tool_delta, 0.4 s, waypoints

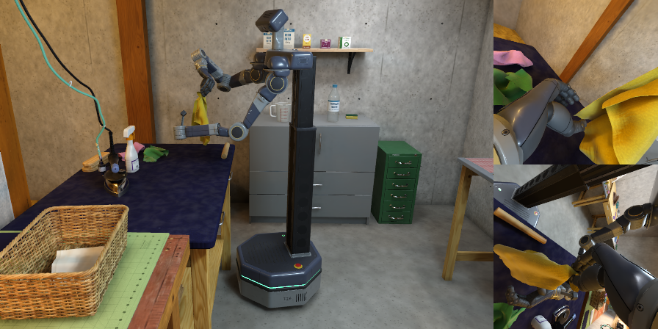R -241 307 2149, -36 81 -46, 91 19 -37, 0, tips 15 39 125, 22 52 126, 4 50 125, -12 47 121, -27 48 110. L -327 513 2134, 51 29 81, 85 0 -53, 43, tips 15 -18 124, 21 -75 125, 4 -76 125, -13 -76 121, -27 -78 109. Base. Camera 1511, 0 32 95, 100 0 0

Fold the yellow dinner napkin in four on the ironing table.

R500500500t501517494i498490496m500496498r500501500 L498500532499502500493t500498501i500501499m500502500r500501500l500501500 B500500500
